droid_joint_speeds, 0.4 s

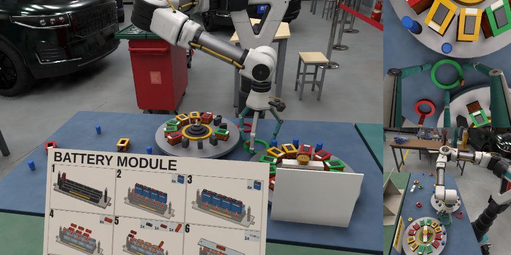R joints 93 30 -115 105 -95 67 -23, 426 -52 14, 0 -1 -100, 15 -99 1, 96, tips 0 -54 199, 47 27 200, -48 27 200. Torso joints 382. Base. Camera 1280 -233 573, -87 -4 -49, -2 100 -4

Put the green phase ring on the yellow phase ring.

[-0.01, 0.00, 0.00, -0.01, 0.00, 0.00, -0.01, 0.61, 0.000, 0.008, 0.003, -0.008, -0.007, 0.000, 0.018, -0.011, 0.000, 0.000, 0.000, 0.000, 0.000]
